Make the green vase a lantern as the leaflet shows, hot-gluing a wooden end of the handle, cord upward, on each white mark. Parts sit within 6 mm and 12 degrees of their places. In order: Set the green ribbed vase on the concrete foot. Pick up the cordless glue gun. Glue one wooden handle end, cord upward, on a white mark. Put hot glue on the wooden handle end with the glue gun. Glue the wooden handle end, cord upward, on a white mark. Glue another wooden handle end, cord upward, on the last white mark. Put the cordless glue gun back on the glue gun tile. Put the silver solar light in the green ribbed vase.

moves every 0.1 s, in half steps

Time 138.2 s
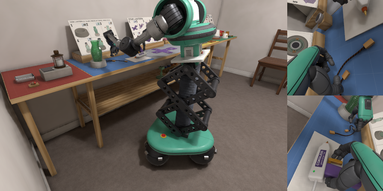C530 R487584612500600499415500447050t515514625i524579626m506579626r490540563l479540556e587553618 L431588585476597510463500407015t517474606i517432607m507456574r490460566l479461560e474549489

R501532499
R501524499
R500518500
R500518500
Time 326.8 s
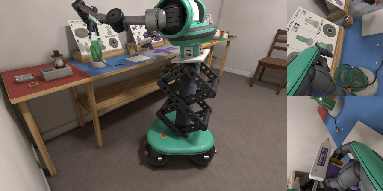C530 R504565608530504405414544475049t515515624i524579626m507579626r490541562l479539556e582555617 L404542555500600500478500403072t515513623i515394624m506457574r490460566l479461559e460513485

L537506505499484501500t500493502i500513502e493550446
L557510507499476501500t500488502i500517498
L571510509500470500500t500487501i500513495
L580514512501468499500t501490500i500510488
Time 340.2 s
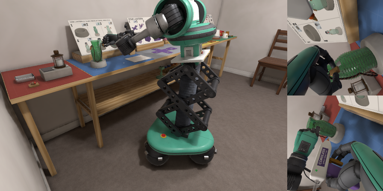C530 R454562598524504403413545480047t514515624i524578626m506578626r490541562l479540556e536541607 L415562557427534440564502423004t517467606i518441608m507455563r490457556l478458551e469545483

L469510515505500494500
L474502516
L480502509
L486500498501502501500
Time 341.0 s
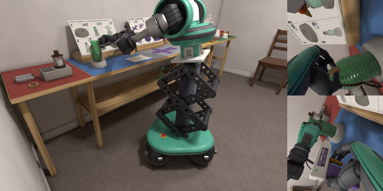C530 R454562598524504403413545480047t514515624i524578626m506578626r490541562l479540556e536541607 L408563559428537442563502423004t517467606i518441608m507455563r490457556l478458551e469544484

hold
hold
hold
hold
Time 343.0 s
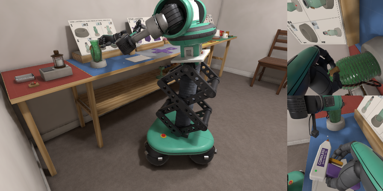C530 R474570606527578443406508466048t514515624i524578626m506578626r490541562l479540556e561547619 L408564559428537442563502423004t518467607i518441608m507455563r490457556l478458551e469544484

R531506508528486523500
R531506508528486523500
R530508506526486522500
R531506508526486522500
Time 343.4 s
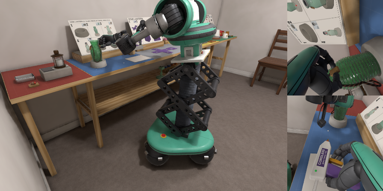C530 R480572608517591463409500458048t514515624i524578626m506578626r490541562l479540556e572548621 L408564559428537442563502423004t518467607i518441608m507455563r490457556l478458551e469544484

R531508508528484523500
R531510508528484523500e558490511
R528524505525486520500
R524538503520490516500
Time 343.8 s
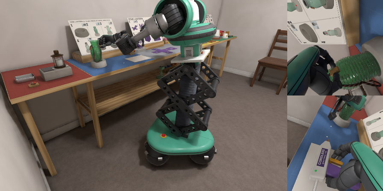C530 R486575611505598483415495448048t514515624i524578626m506578626r490541562l479540556e583547623 L409564559428537442563502423004t518467607i518441608m507455563r490457556l478458551e469544484

R514548502510494510500
R506548503504498504500
R500532500
R500512500
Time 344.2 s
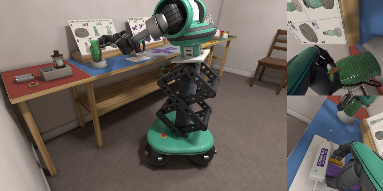C530 R487584611500599488416494446048t515515624i524578626m506578626r490541562l479540556e588548621 L408564559428537442563502423004t518467607i518441608m507455563r490457556l478458551e469544484

hold
R501498499
hold
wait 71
L503500503
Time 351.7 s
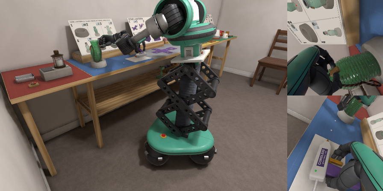C530 R487585611501599488416494446048t515515624i524578626m506578626r490541562l479540556e588548621 L408564559428537442563502423004t518467607i518441608m507455563r490457556l478458551e469544484

L506500505
L509500505
L509500505
hold
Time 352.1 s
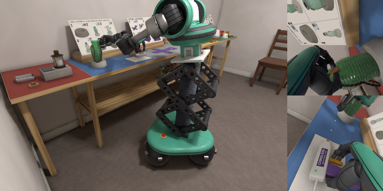C530 R487585611501599488416494446048t515515624i524578626m506578626r490541562l479540556e588548621 L410564560428537442563502423004t518467607i518441608m507455563r490457556l478458551e470545485

L504498501
hold
hold
R500514500 L499498499
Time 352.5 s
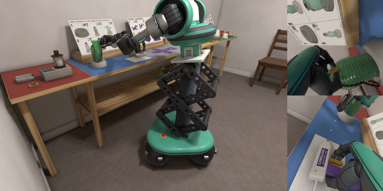C530 R487585611501599488416494446048t515515624i524578626m506578626r490541562l479540556e588548621 L410564560428537442563502423004t518467607i518441608m507455563r490457556l478458551e470545486

R501530501 L497498497
R501532501 L497498497
R500522500 L497498497
R500518500 Lt499496498
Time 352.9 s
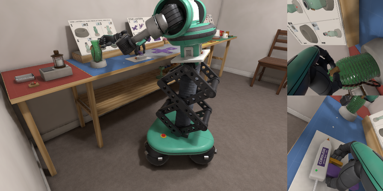C530 R487591611501599488416494446048t515515624i524578626m506578626r490541562l479540556e588550620 L409564560428537442563502423004t518467607i518441608m507455563r490457556l478458551e470545485

R501516499
R500510500
hold
hold
hold
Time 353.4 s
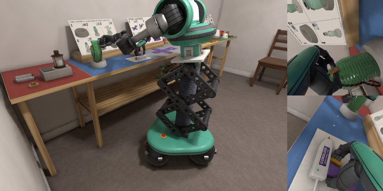C530 R487593612501599488416494446048t515515624i524578626m506578626r490541562l479540556e588551620 L409564560428537442563502423004t518467607i518441608m507455563r490457556l478458551e470545485

Rt500504500i499498500m500498500 Lt500498499i501503499
Rt500499500i500499500m500499500 L503498500t501500500i500501500
R501498499i500501500m500501500 Lt500501500i500499500
R501496499t500499500i500502500m500502500 L501498501t500502500i500498500
R500488500t500499500i500502500m500502500 L506496505t499503500i499497499
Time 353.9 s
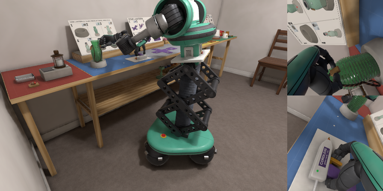C530 R487592611501599488416494446054t515512624i524580626m506581626r490541562l479540556e588551620 L410564560428537442563502423007t518469607i518440608m507455563r490457556l478458551e470545485

R500476500t500499500i500502500m500502500 L512492508t499504501i499497500
R500460500t500493500i500508500m500508499r500500502l500500501 L522488515t499508500i499491500m500501504r500501504l500502503
R499448501t500489500i500512500m500512499l500500502 L529484516t499508499i499490500m500502507l500501503e502492513
R488434519503498500500t500491500m501510499 L547478497500506500500m500501508r500502507l501502506e494498486
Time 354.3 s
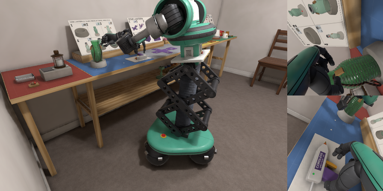C530 R487584612500599489416494446071t514504624i524590626m506590626r490541563l479539557e588549621 L415561563427537442563503422019t517477606i517430608m507457568r490458559l478459553e470544488

R474428539503496500500r500500502l500500502 L563474468500510500500m500500507r500501504l500501504e489508451
R457444561506492500500m500501500 L572474441499514499500t500501500m500500505r500500502l500500503e485514425
R446466578507488501500r500500502 L570472426499516499500r500500502l500500502
R439480588507488501500l500500501 L558472418499520499500
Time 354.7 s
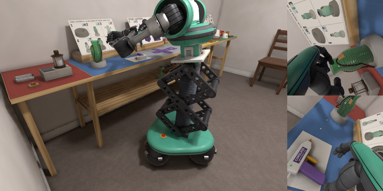C530 R478574626501600492420496440077t514501624i524593626m506593625r490541565l479539559e575545623 L428555551421537451553502415022t517479606i517428607m507457574r490459563l478460557e467546474

R438480592509488503500 L539472418500524500500
R441480590510488501500 L501474426500528500500r500500502l501500501
R443482584510488501500 L468478437499530499500
R453486568507490501500 L462484453499526499500
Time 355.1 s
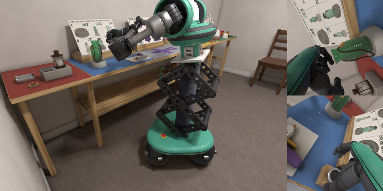C530 R466570644500600497425498433077t514501624i524593626m506593625r490541566l478539560e554536622 L427550538413537468535502406022t517479606i517428607m507457574r490459565l479460559e466543450

R466490551507494501500 L471488467500520500500r500501501l500501501
R484494529 L485492483
R495498511 L496496493
hold
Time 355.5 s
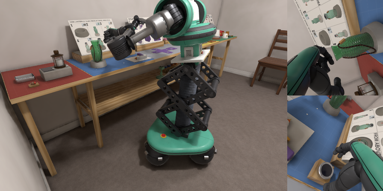C530 R462569649500600500426500432077t514501624i524593626m506593625r490541566l478539560e544528620 L424549535411537474529502404022t517479606i517428607m507457574r490460566l479461560e467540441

hold
hold
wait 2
L499500501
hold
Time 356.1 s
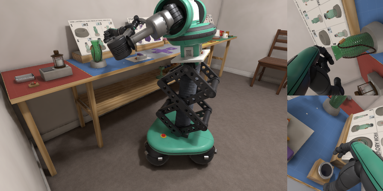C530 R462569649500600500426500432077t514501624i524593626m506593625r490541566l478539560e544528620 L424549535411537474529502404022t517479606i517428607m507457574r490460566l479461560e467540441

hold
hold
R496518499500498500500t501503500i499499500m500497500
R494536497t501504500i499497500m500496500
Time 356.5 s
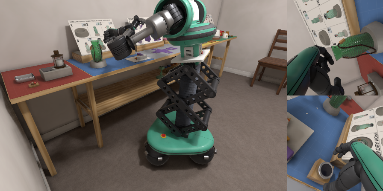C530 R462570649500600500427500432076t515501624i524593626m506592626r490541566l478539560e544528620 L424549535411537474529502404022t517479606i517428607m507457574r490460566l479461560e467540441

R494544497
R496538499t500502500i500497500
R499532499t500502500i500501500
R501524499t500507501i500499500m500497500r500500499l501500498
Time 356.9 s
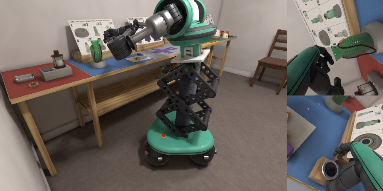C530 R461578649500600500427500432069t515505624i523590626m506589626r490541566l478539560e542530618 L424549535411537474529502404022t517479606i517428607m507457574r490460566l479461560e467540441

R500512500t500501500i500502500m501500500r500499500l501500500
Rt500504500i500499500m500498500
R500498500t500497500i500498500m500501500l500500501
hold
Rt500497500
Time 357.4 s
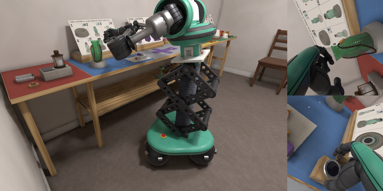C530 R461580649500600500427500432067t515506625i523588626m506588626r490540566l479539560e542530617 L424549535411537474529502404022t517479606i517428607m507457574r490460566l479461560e467540441

Rt500502500m500497500
R500500500t500508500i500495500m500491500
R500502500t500510500i500490500m500488500
Rt500510500i500490500m500488500
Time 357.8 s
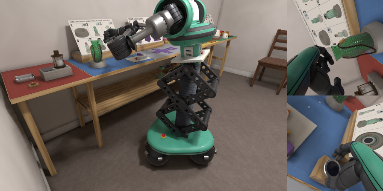C530 R461580649500600500427500432051t515513625i523581626m506579626r490540566l479539560e542530617 L424549535411537474529502404022t517479606i517428607m507457574r490460566l479461560e467540441

Rt500509500i500490500m500495500
Rt500500499i500501499m500499499
R500498500t500504499i500501499m500497498r500501498l500500498
R500488500t500507498i500501499m500495498r500500497
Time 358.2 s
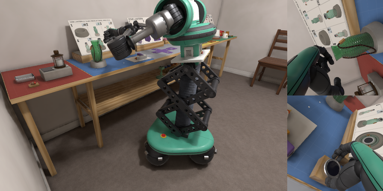C530 R461580649500600500427500432049t515514624i523579625m506578625r490540565l479539559e541530617 L424550535411537474529502404022t517479606i517428607m507457574r490460566l479461560e467540441

R500476500t500507499i500499500m500496499l501500497
R503470500t500508499i500497500m500493499r500500497
R503470500i500496500r500500497l501501498
R500468500t500508500m500492499l500500498
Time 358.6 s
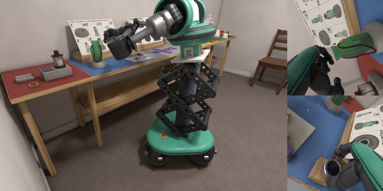C530 R461575649500600500427500432047t516515624i524577625m506577625r491540561l479540556e542530618 L424549535411537474529502404022t517479606i517428607m507457574r490460566l479461560e467540441

R497462497r500500497l500500498
R490448485500504500500
R481432468500510500500t500510499i500499500m500494499r500500497l500501498
R466428443500516500500
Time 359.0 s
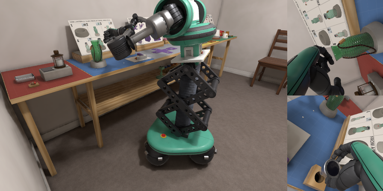C530 R458563645500600500424500435047t516514625i524577625m506577626r491540559l479540553e543528619 L424549535411537474529502404022t517479606i517428607m507457574r490460566l479461560e467540441

R457434424500520500500e504506501
R449440414500522500500t499509499r499501499l500501498e496504496 Le497492497
R449442414499524501500e487498493
R448442412499524501500e477494487
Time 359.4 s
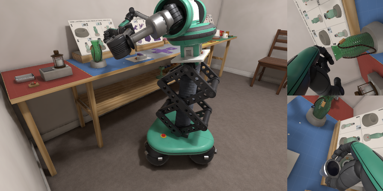C530 R448551627500600500414500448047t515515625i524577625m506577626r490541557l478541552e543529619 L424549535411537474529502404022t517479606i517428607m507457574r490460566l479461560e466539441

R448440412499524501500r500501499
R449438414500524500500
R449438414500524500500
R448440412499524501500t500509499r500502499
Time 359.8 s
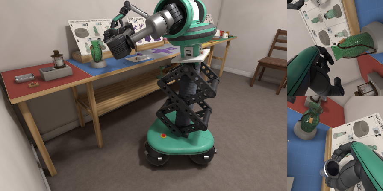C530 R437538609500600500407500464047t515515625i524577625m506577626r490541556l478541551e535526614 L424549535411537474529502404022t517479606i517428607m507457574r490460566l479461560e466539441

R448444412499524501500
R446454408501522501500
R445468404501520501500
R442484401500520500500
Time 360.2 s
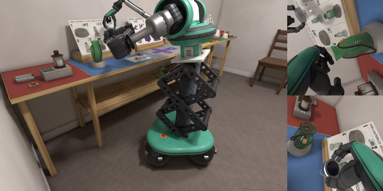C530 R426530590500600500402500478047t515515624i524577625m506577626r490543556l478541551e525520605 L424549535411537474529502404022t517479606i517428607m507457574r490460566l479461560e466539441

R440494400500520500500
R440498400501518501500
R442500399501518501500
R443500400501518501500e464450422
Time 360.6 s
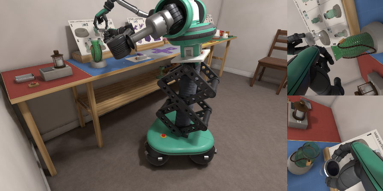C530 R413530569501600499400501492047t515515624i524577625m506577626r490543556l478541551e515514590 L424550535411537474529502404022t517479606i517428607m507457574r490460566l479461560e466539441

R446500405501516501500e471436420
R454496426500514503500e478440421
R466496446500510503500e485456425
R482498472500506503500e492478456
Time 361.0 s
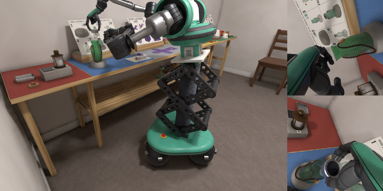C530 R405530554500600500400500500047t515515624i524577625m506577626r490543556l478541551e510502573 L424549535411537474529502404022t517479606i517428607m507457574r490460566l479461560e466539441

R494498492e497492486
hold
hold
hold
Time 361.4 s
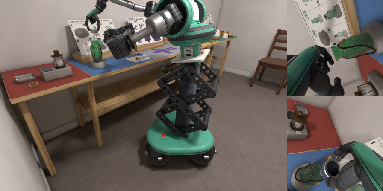C530 R404530554500600500400500501047t515515624i524577625m506577626r490543556l478541551e509501571 L424550535411537474529502404022t517479606i517428607m507457574r490460566l479461560e466539441

hold
R497522494
R494546489e496514496
R495562490e499518504
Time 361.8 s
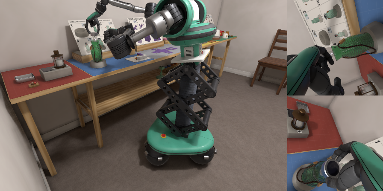C530 R403536553500600500400500501047t515515624i524577625m506577626r490543556l478541551e509503571 L424549535411537474529502404022t517479606i517428607m507457574r490460566l479461560e466539441

R497558497500500500500e500518514
R500548500e499514516
R500534503e500510511
R500520500e502504507
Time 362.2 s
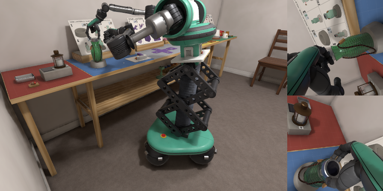C530 R403545553500600500400500501047t515515624i524577625m506577626r490543556l478541551e509506573 L424549535411537474529502404022t517479606i517428607m507457574r490460566l479461560e466539441

R501518499e502504504 L501498499
hold
R501502501
hold
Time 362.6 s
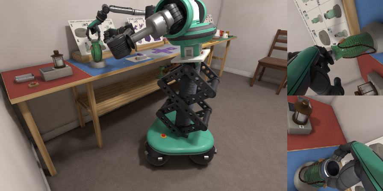C530 R403547553500600500400500501047t515515624i524577625m506577626r490543556l478541551e510506574 L424549535411537474529502404022t517479606i517428607m507457574r490460566l479461560e466539441

hold
hold
R500500500t501505500m500496499
Rt500501500i500499500m500499500
Rt500499500i500501500m500501500
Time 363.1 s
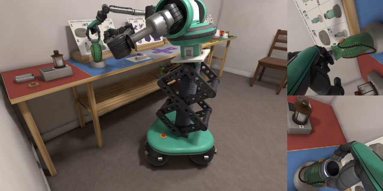C530 R403547553500600500400500501048t516514625i524577625m506577625r490543556l478541551e510506574 L424549535411537474529502404022t517479606i517428607m507457574r490460566l479461560e466539441

R500498500t499499500i500502500m500502500
R500488500t500498500i500503500m500503500
R500480500t500498500i500504500m500503500e500482497
R501482499t500496500i500505500m500506500r500498502l500499501
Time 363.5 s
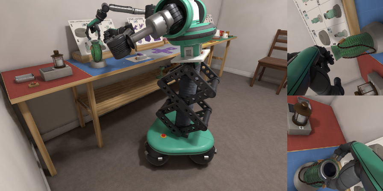C530 R403544553500600500400500501054t515512625i524581625m506581625r490543556l478541551e510505574 L424550535411537474529502404022t517479606i517428607m507457574r490460566l479461560e466539441

Ri500504500r500499504l500499503
Rt500498500m500503500r500497505l501497504
Rr500499506l501499505
hold
